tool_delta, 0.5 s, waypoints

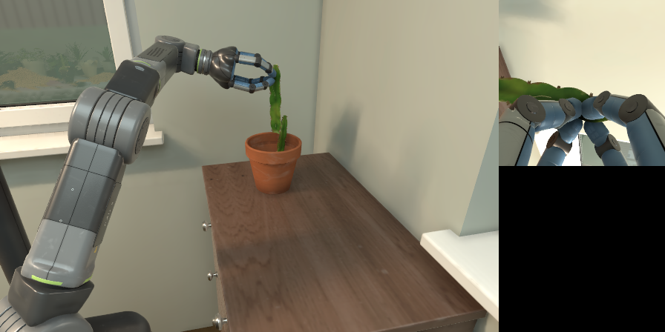R 46 181 869, 97 24 1, 18 -68 -71, 8, tips 0 -10 145, 10 -1 144, -1 14 145, -11 0 146. Camera 500, -1 44 90, 100 2 0

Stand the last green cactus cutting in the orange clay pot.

R437437554518473499492t499505497i498500499m501500500r506495497
